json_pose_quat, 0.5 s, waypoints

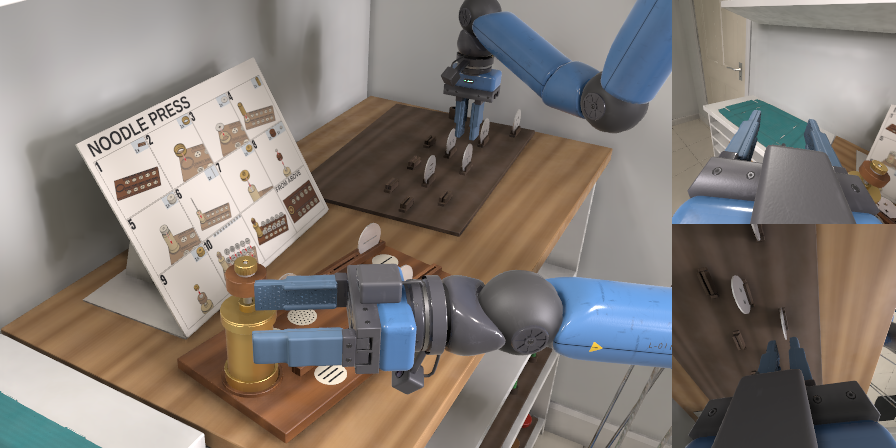R 373 -532 99, 0 1 -100, -96 29 0, 18. L 533 336 268, 97 25 0, 25 -97 0, 64. Base. Camera 384 842 670, 15 -85 -50, -98 -18 1
{"right": {"position": [0.373, -0.532, 0.099], "rotation": [0.003, -0.596, 0.803, 0.002], "gripper": 0.018}, "left": {"position": [0.533, 0.336, 0.268], "rotation": [0.090, -0.701, -0.088, -0.701], "gripper": 0.064}, "base": [0.000, 0.000, 0.000]}

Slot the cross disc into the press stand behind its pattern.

{"right": {"position": [0.367, -0.546, 0.088], "rotation": [0.001, -0.597, 0.802, 0.001]}}
